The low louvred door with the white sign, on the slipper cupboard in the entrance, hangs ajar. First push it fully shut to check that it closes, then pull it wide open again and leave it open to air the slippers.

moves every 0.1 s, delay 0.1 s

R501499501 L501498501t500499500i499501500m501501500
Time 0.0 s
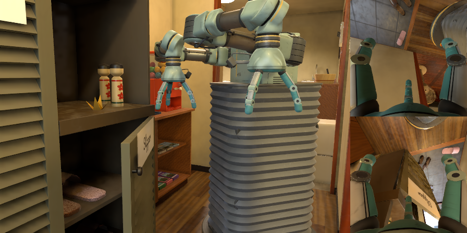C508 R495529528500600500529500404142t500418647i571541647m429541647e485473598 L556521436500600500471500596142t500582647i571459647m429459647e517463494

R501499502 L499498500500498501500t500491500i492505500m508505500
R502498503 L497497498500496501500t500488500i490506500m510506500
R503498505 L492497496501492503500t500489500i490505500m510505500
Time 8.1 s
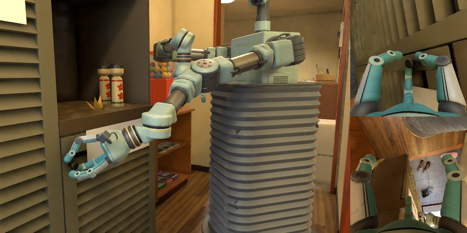C508 R505525546500600500529500404142t500418647i571541647m429541647e482472611 L433559426411543483457410494031t500523646i521488647m480488646e522501487

L506498502t500497501i496502500m503502500
L504497502t500496499i495503498m506503498
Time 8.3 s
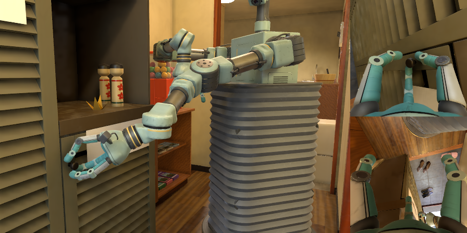C508 R505525546500600500529500404142t500418647i571541647m429541647e482472611 L433559426411543484457410494032t500524647i521488647m479488647e522500487

L501497503t500487494i484509492m517509492
L500497502t500481490i476514485m524514485
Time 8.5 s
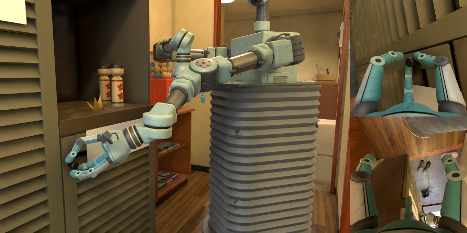C508 R505525546500600500529500404142t500418647i571541647m429541647e482472612 L433559426411543484457410494023t500520646i517490645m483490646e521500487

L500497502t500484493i481511489m521512487
R501499501 Lt500489495i487507493m516510490
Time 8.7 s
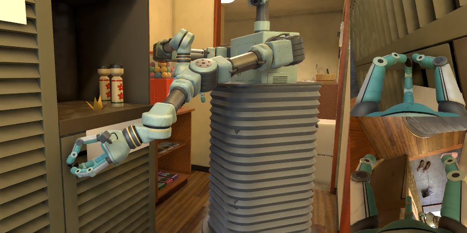C508 R505525546500600500529500404142t500418647i571541647m429541647e482472611 L433559426411543484457410494014t500516644i511494642m487492644e521500488

Lt500491496i490506495m514509492
L501497501
Li489506494
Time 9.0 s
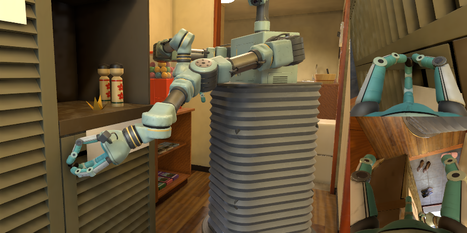C508 R505525546500600500529500404142t500418647i571541647m429541647e482472611 L433559426411543484457410494014t500516644i512493643m486492645e521500488

hold
L502497500t500489494i486508492m517511489
L505497499500499500500t500487493i484509490m520513487
L510497497500498500500t500485492i482511489m522514485
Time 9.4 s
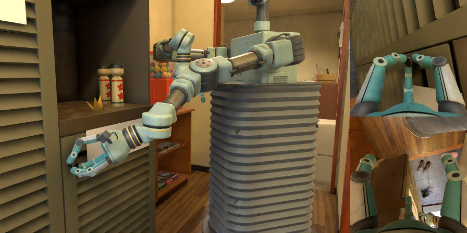C508 R505525546500600500529500404142t500418647i571541647m429541647e482472611 L433559426411543484457410494014t500516644i511493643m486492645e521500488

L518497494501495500500
L527497491502493500500i483510489
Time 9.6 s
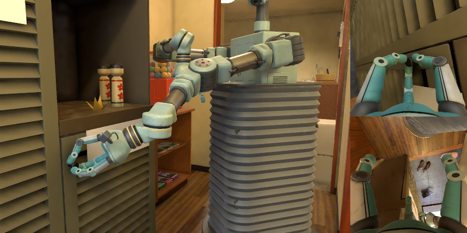C508 R505525546500600500529500404142t500418647i571541647m429541647e482472612 L433559426411543483457410494014t500517645i511494643m486492645e521500488

L538496487505491499500t500484491i483509489
L544496486508489498500
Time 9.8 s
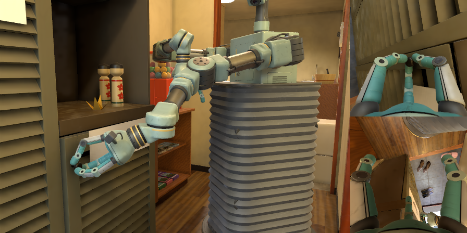C508 R505525546500600500529500404142t500418647i571541647m429541647e482472612 L437559424412544480457410491014t500517645i511494643m486492645e520498490

L548496486511488498500t500486493i486507491m519512487
L552496487513487498500t500486493i484509490m520514486
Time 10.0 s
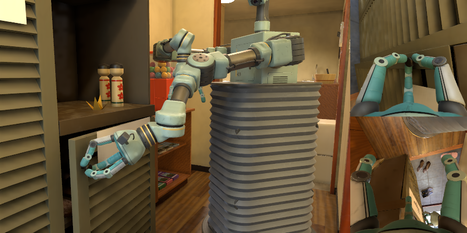C508 R505525546500600500529500404142t500418647i571541647m429541647e482472611 L445559422414546476457411484014t500516644i511494643m487492645e519495491

R500499501 L553496490513487498500t500485492i482509488m521515484
L551496492512488499500e498483501
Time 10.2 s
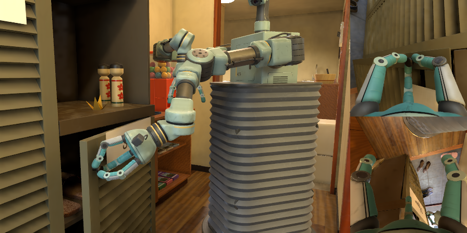C508 R505525546500600500529500404142t500418647i571541647m429541647e482472611 L453559419417548473457413475014t500516644i512494643m487491645e518492492

L544496495509489499500e497490504
L537495498507491500500
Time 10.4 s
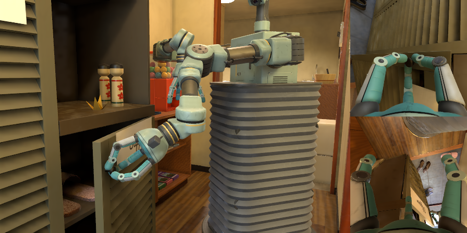C508 R505525546500600500529500404142t500418647i571541647m429541647e482472611 L461559418419551471459415466013t500516644i512495642m487491645e517488492

L528495500504493500500i482507490m521516484
L520495501
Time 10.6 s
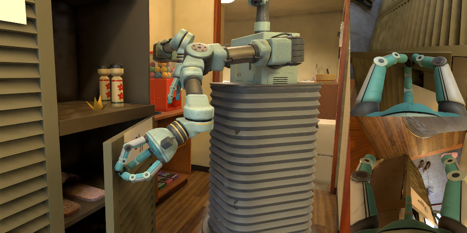C508 R505525546500600500529500404142t500418647i571541647m429541647e482473611 L467559417421552468461417461013t500516644i512495642m487491645e517487493

L511495501501498501500
L506496502m520517483
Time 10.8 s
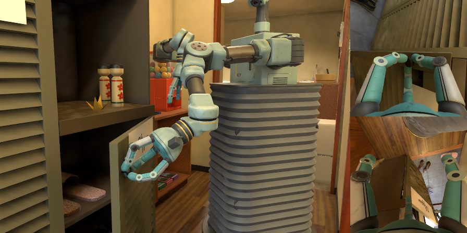C508 R505525546500600500529500404142t500418647i571541647m429541647e482473611 L470559417422553467461417460013t500515644i512495642m487491645e516486494

hold
L502496502500500500500
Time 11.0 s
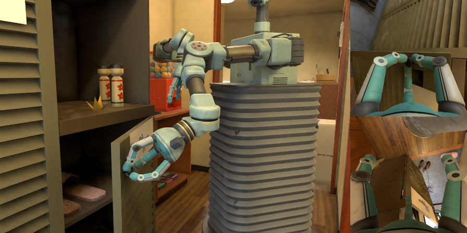C508 R505525546500600500529500404142t500418647i571541647m429541647e482473611 L471559417422552466462417459013t500515644i512495642m487491645e516486494

Li481506490m520518483
hold
hold
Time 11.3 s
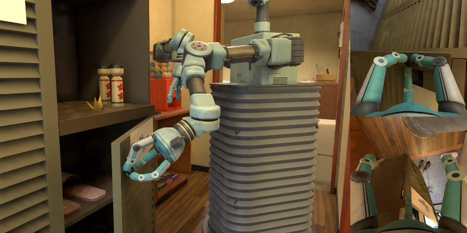C508 R505525546500600500529500404142t500418647i571541647m429541647e482473611 L471559417422552466462417459013t500515644i512495642m487491645e516486494

L501497502500500500500
hold
Li480505490m521518483
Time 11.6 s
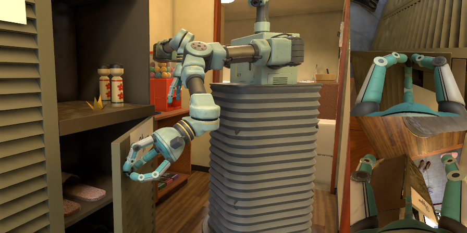C508 R505525546500600500529500404142t500418647i571541647m429541647e482473611 L471559417422553466462417459013t500515644i512495642m487492645e516486494

hold
Lt500491496i488503495m513511491
